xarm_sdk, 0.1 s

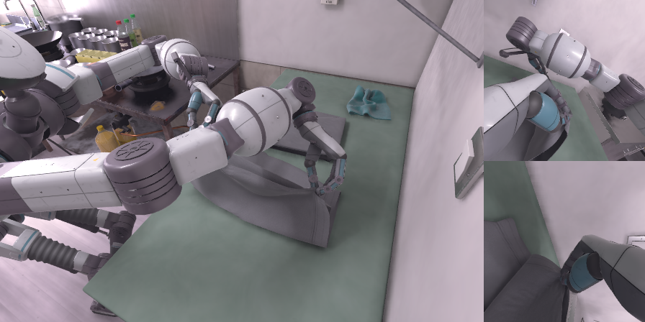R 945 -115 155, -27 -65 -71, 93 -38 -1, 0, tips 20 54 151, 25 71 154, 5 67 152. L 611 21 250, -33 -82 -47, -93 37 0, 0, tips 22 -53 150, 29 -71 154, 6 -66 152. Base. Camera 785 -590 697, -6 73 -68, 100 3 -5
right.set_servo_cartesian([945.5, -114.7, 155.5, -179.3, 45.1, 68.2])
right.set_gripper_position(0)
right.move_thumb(20.1, 54.2, 150.6)
right.move_index(25.0, 70.9, 154.0)
right.move_middle(5.4, 67.4, 151.9)
left.set_servo_cartesian([611.4, 20.8, 250.5, 179.5, -62.2, -111.6])
left.set_gripper_position(0)
left.move_thumb(21.8, -53.0, 150.4)
left.move_index(28.9, -71.0, 154.0)
left.move_middle(6.2, -65.9, 151.7)
base.move(0.0, 0.0, 0.0)

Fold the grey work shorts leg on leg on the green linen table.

right.set_servo_cartesian([948.9, -106.7, 150.6, -179.4, 45.1, 68.2])
right.move_thumb(25.3, 81.4, 137.4)
right.move_index(28.7, 48.5, 144.2)
right.move_middle(6.1, 61.0, 148.9)
left.set_servo_cartesian([615.0, 30.1, 238.7, 179.3, -62.6, -111.4])
left.move_thumb(25.3, -79.5, 137.4)
left.move_index(28.9, -47.9, 144.0)
left.move_middle(6.6, -60.9, 149.4)
base.move(0.0, 0.1, 0.0)
